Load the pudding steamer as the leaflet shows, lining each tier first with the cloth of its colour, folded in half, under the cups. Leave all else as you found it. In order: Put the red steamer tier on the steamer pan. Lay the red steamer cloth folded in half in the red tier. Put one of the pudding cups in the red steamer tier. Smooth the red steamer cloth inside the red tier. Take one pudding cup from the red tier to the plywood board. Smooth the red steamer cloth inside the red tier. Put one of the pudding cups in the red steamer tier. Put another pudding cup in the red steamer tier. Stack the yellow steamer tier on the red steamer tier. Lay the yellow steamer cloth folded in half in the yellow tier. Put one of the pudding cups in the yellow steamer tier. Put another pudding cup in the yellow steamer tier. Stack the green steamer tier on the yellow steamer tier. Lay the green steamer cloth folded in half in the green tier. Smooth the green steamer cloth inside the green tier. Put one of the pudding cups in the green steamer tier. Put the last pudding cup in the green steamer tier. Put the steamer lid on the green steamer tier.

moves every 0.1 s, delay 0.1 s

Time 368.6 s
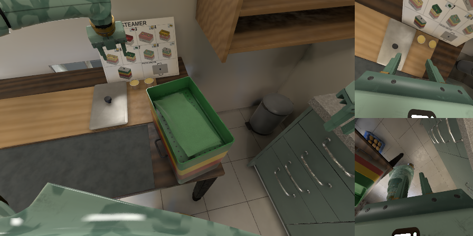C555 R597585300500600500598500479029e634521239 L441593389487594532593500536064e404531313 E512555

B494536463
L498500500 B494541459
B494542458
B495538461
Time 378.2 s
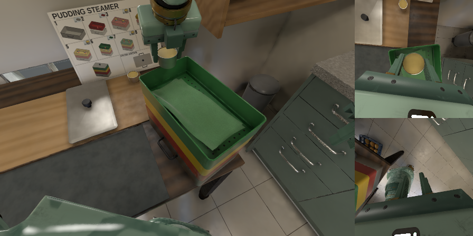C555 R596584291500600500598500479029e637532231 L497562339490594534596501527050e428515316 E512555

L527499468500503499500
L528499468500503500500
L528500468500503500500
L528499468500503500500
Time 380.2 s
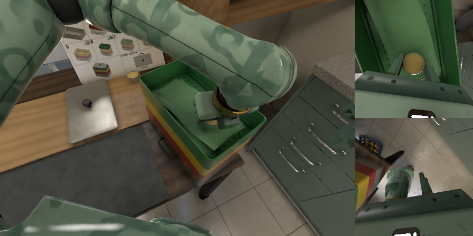C555 R596584291500600500598500479029e637533231 L523586309493594534598500518050e460518316 E512555

L500504499
hold
hold
hold
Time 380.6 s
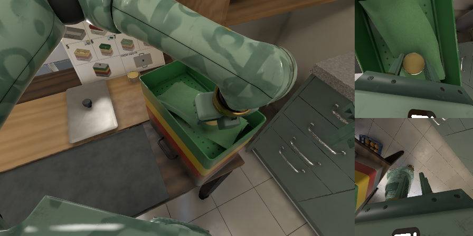C555 R596584291500600500598500479029e637533232 L523586309493594534598501518050e461518316 E512555

hold
hold
hold
hold
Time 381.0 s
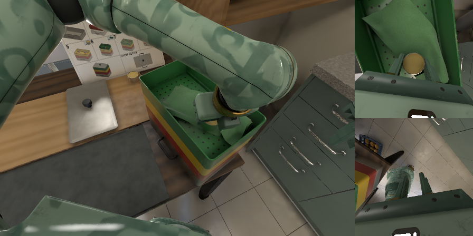C555 R596584291500600500598500479029e637533232 L523586309493594534598501518050e461518316 E512555

hold
hold
hold
hold
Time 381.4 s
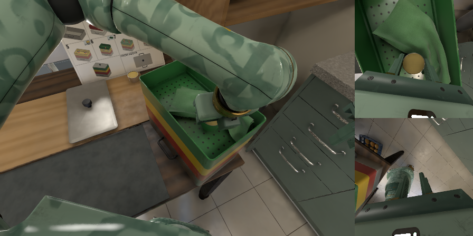C555 R596584291500600500598500479029e637533232 L523586309493594534598500518050e461518316 E512555

hold
hold
hold
hold
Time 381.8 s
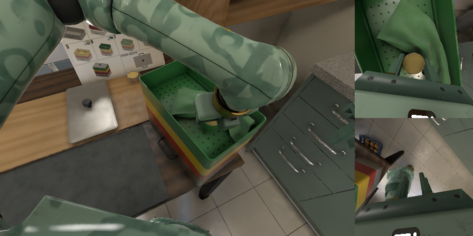C555 R596584291500600500598500479029e637533231 L523587309493594534598500518049e461519316 E512555

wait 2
L500501500
L500499500
L500497500
L500495500
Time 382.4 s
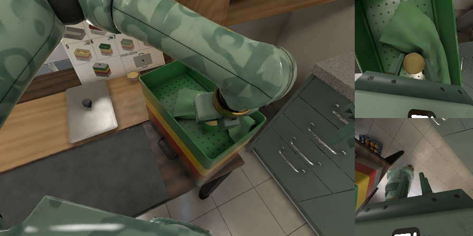C555 R596584291500600500598500479029e637532231 L523586309493594534598501518049e461518316 E512555

L499494499
L499494499
L500496500
L500496500
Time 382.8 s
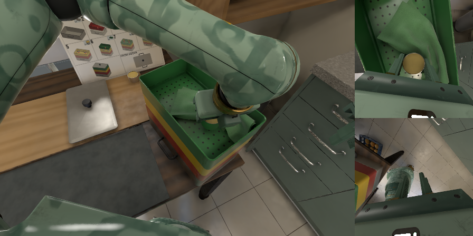C555 R596584291500600500598500479029e637532231 L523584309493594534598500518049e460517316 E512555

L500489499
L500479499
L500468500e494481495
L499462501e494478493
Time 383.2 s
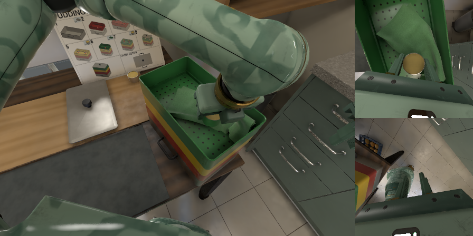C555 R596584291500600500598500479029e637532231 L523579309494594534598500518049e459513315 E512555

L496463504e492479493
L491469508500499500500
L482481517500498500500
L475492525500497500500
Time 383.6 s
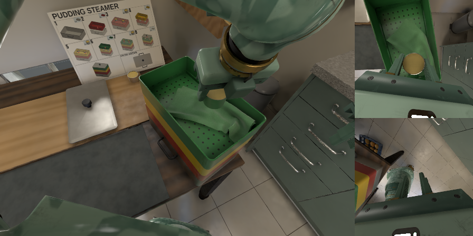C555 R596584291500600500598500479029e637532231 L521564311494594534598500518049e455504312 E512555

L471498529500497500500
L470499530500497500500
L469499529500497501500e469512505
L469500529500497501500
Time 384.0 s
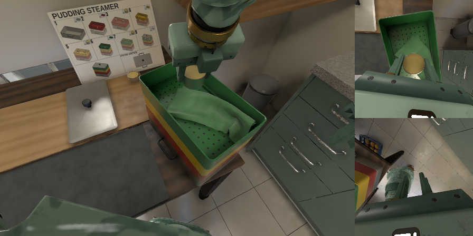C555 R596584290500600500598500479029e637532231 L509561323493594533597500523049e441506314 E512555

L470500530500496500500
L470499530501496500500
L469499530501497500500
L469500530500497500500
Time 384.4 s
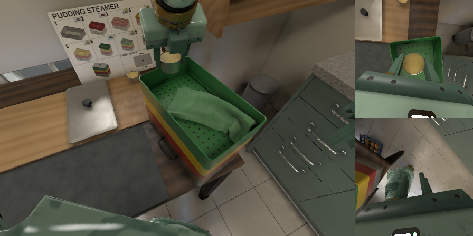C555 R596584290500600500598500479029e637532231 L496561337491594533596500528049e428511315 E512555

L470500530500497500500
L470499530501497501500e481514498
L470500529501497501500e482514498
L470503528500497500500
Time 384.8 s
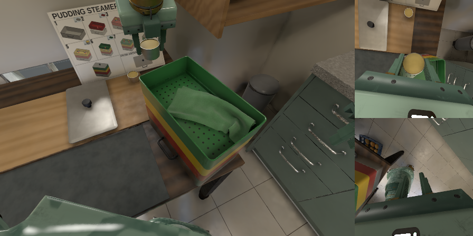C555 R596584291500600500598500479029e637532231 L482562351489594532595500532049e418516314 E512555

L472511523
L474520519501499500500
L475527515
L475531513
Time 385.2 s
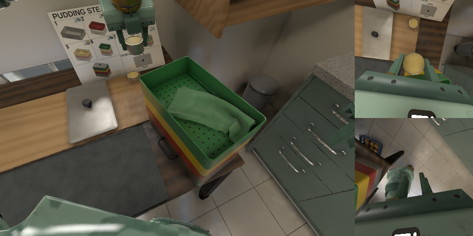C555 R596584291500600500598500479029e637533231 L469567362488594532594500535049e410523313 E512555

L476532512
L476532512
L476531512
L476532512
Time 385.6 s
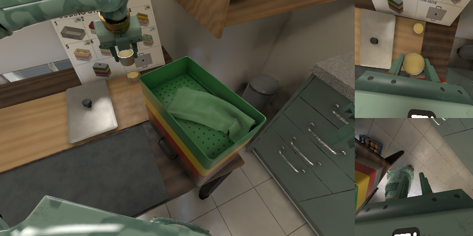C555 R596584291500600500598500479029e637532231 L458581368488594532594500535049e404533311 E512555

L476532512
L477532512
L483534509
L489537506
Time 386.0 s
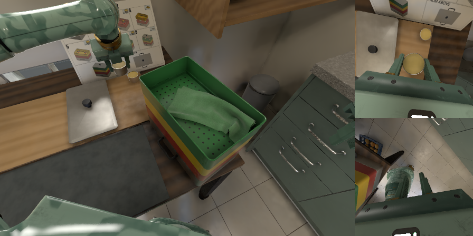C555 R596584291500600500598500479029e637532231 L447596374487594532594501535049e399542308 E512555

L494540503
L498541501500500499500
L500538501
L500533501
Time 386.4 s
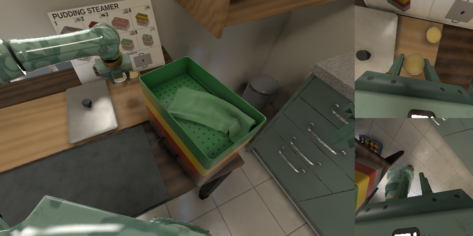C555 R596584291500600500598500479029e637532231 L444614376488594532594501535049e400550307 E512555

L501525500
L501517499
L501509500
L501504499
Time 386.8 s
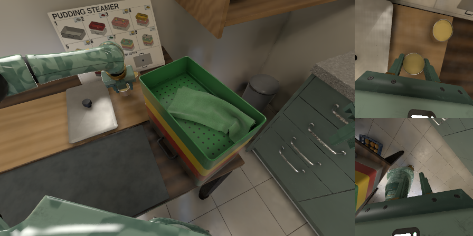C555 R596584291500600500598500479029e637532231 L444626376488594532594500535049e402556307 E512555

L501503499
L500504500
L500503500
L500503499
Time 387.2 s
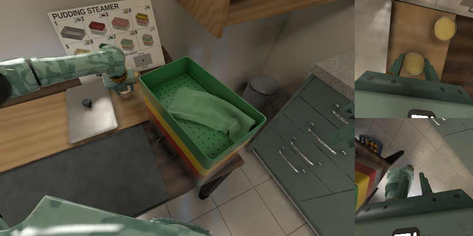C555 R596584291500600500598500479029e637532231 L444628376488594532594500535049e402557307 E512555

L500502499
L500501500
hold
hold
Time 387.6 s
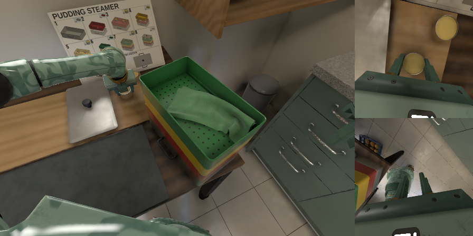C555 R596584291500600500598500479029e637532231 L444630376488594532594500535049e403557307 E512555

hold
L500500499500500500510
L500500499500500500504
hold
hold
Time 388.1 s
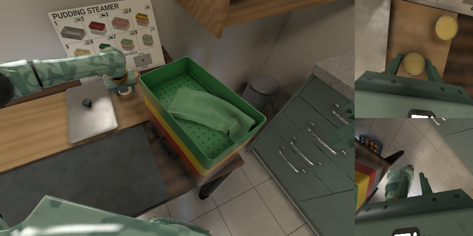C555 R596584291500600500598500479029e637532231 L444630376488594532594500535060e403557307 E512555

hold
hold
hold
hold
L500500500500500500513
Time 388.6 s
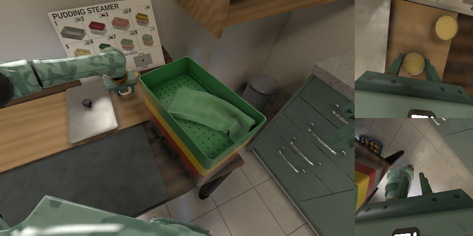C555 R596584291500600500598500479029e637532231 L444630376488594532594500535053e403557307 E512555

hold
hold
hold
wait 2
L500494499
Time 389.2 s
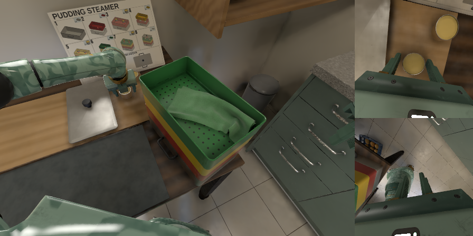C555 R596584291500600500598500479029e637532231 L444630376488594532594500535066e403557307 E512555

L500484499
L500472499
L501461498
L502456497e493477501
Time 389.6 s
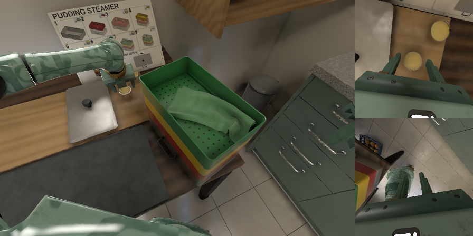C555 R596584291500600500598500479029e637532231 L444621376488594532594500535066e401555307 E512555

L505455494
L511457490498498500496
L517460486497497499500
L521462483496498499497
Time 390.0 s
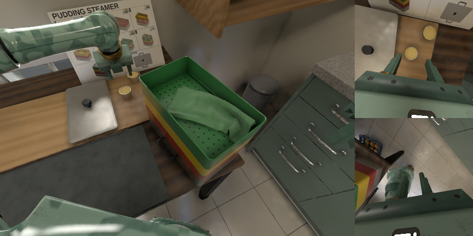C555 R596584290500600500598500479029e637532231 L448602373488594531593500536062e399545308 E512555

L522463482496498499500
L522463482497497499496
L523463482496497499500
L523463482496497499497
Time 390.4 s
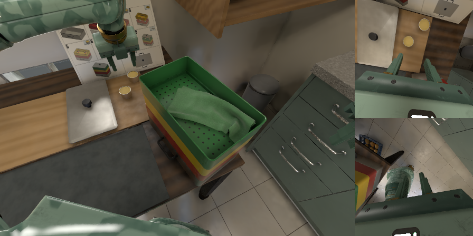C555 R596584290500600500598500479029e637532231 L457585365489596526592500540056e402536310 E512555

L522463482496497499500
L522464480496497499497
L524467479496497498500
L526475476496497498492
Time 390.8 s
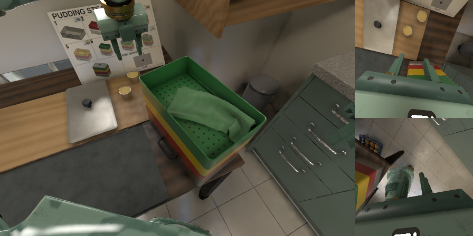C555 R596584290500600500598500479029e637532231 L467569356490597521590500544050e407525312 E512555

L529486471496497498500
L531495467495497498493
L532499465495497498500
L532500464495497498495
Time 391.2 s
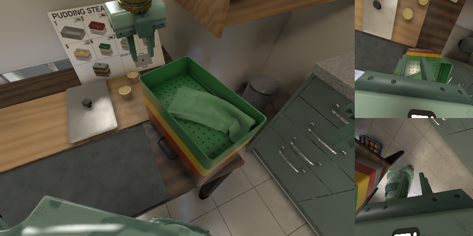C555 R596584290500600500598500479029e637532231 L481564343492599514588500548035e414516313 E512555

L531501463496497498500
L530502463497497498500e520495504
L529503463497498498500
L528505464497498498500e522490501
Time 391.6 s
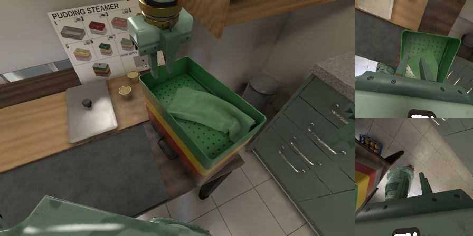C555 R596584291500600500598500479029e637532231 L494565327494599509586500551030e424512314 E512555

L526507465497498498500e523485498
L521513472498499498500e520486497
L513521483e513498501
L507524493499500499500e507507504
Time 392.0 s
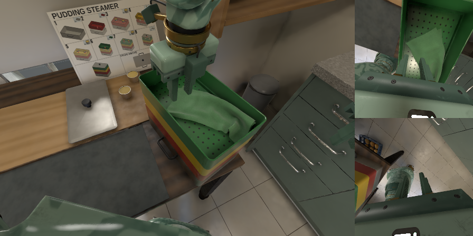C555 R596584290500600500598500479029e637533231 L505570314496600506585500553030e433506314 E512555

L503522497e503511505
L501514499e501510504
hold
L500500500
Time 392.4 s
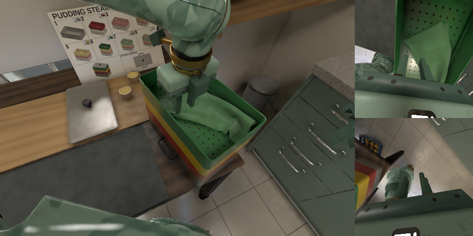C555 R596584291500600500598500479029e637532231 L506578313497600505585500553030e436510316 E512555

hold
hold
hold
L499502499500499499497
L497505499500499498500
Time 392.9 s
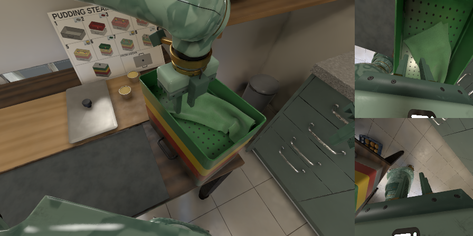C555 R596584291500600500598500479029e637532231 L506578313497600505585500553030e436511316 E512555

L496508500499500497500
L496510499499500497500
L496510499500499497500
L496509499499499497500
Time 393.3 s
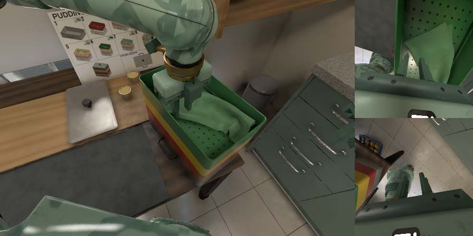C555 R596584291500600500598500479029e637532231 L505582313501600504584497554027e433514317 E512555

L497507499499500498497
L497505500500500499500
L499503500
L500503499
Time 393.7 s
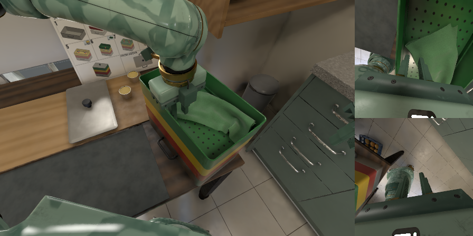C555 R596584291500600500598500479029e637532231 L503585313504600503584495555024e430517317 E512555

L500504499
L500504500
L500505500
L500505499
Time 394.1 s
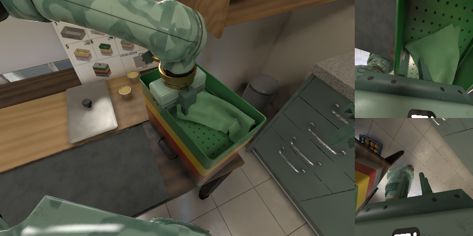C555 R596584291500600500598500479029e637532231 L503587313504600503584495555024e430518317 E512555

L499505499
L499504499
L500503500
L500502500
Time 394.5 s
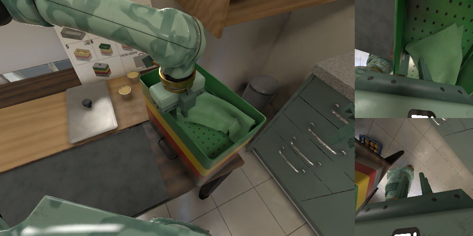C555 R596584291500600500598500479029e637533231 L503589313504600503584495555023e430520318 E512555

hold
L500502500500500500497
hold
L500502500500500500496
hold
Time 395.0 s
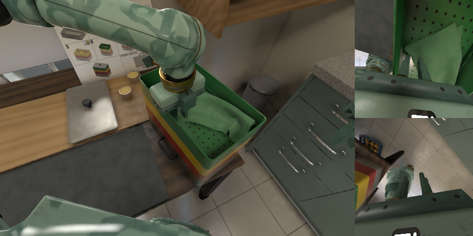C555 R596584291500600500598500479029e637533231 L504589313504600503584495555020e430520318 E512555

L500502500499500500497
hold
hold
L500502500500499500497
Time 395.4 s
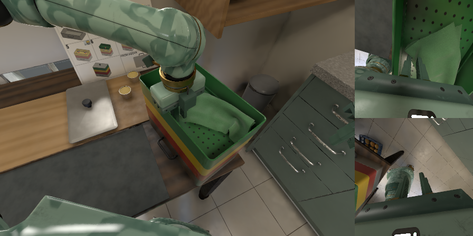C555 R596584291500600500598500479029e637533231 L504589313504600503584495555014e430520318 E512555

hold
hold
L500502500500500501497
hold
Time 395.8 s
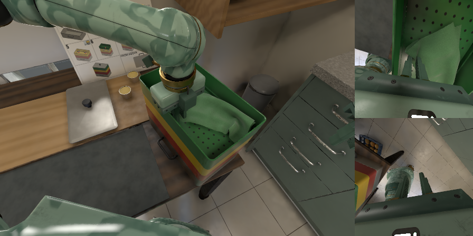C555 R596584291500600500598500479029e637533231 L504589313505600503583494555011e430520318 E512555

L500502500500500500503
L500502500500500500497
L500502500500500500497
hold
